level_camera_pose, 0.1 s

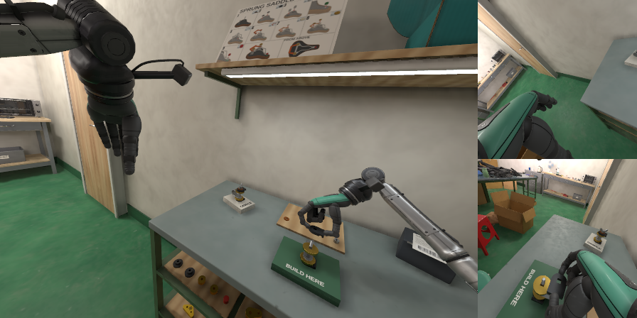R 258 312 390, -21 92 -35, -87 -1 50, 22, tips 16 21 107, 17 72 108, 6 45 63, -10 43 56, -22 42 51. L -219 116 325, 0 100 0, 52 0 -86, 96, tips 15 12 123, 21 -106 124, 4 -106 125, -13 -107 122, -28 -104 102. Base. Camera 1280, 3 27 96, 99 -10 0
R565578347479592465413499550022t500500500i500500500m500500500r500500500l500500500 L445529331500600500552500414096t500500500i500500500m500500500r500500500l500500500 B500500500

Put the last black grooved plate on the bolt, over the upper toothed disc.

R564578346480591465413501550007t502523491i504479490
